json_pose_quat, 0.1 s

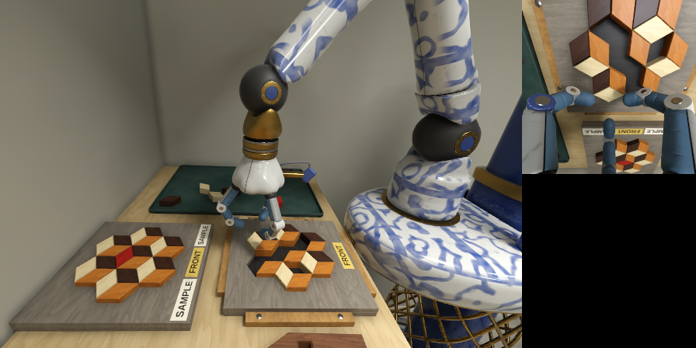R 447 93 57, 1 2 -100, 48 88 2, 43, tips 0 -30 133, 25 15 133, -25 15 132. Base. Camera 462 467 338, -5 -91 -41, -100 3 5
{"arm": {"position": [0.447, 0.093, 0.057], "rotation": [0.001, 0.247, 0.969, 0.011], "gripper": 0.043, "thumb": [0.000, -0.030, 0.133], "index": [0.025, 0.015, 0.133], "middle": [-0.025, 0.015, 0.132]}, "base": [0.000, 0.000, 0.000]}

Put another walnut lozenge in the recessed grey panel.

{"arm": {"position": [0.500, 0.056, 0.057], "rotation": [0.003, 0.254, 0.967, 0.009], "middle": [-0.024, 0.014, 0.132]}}
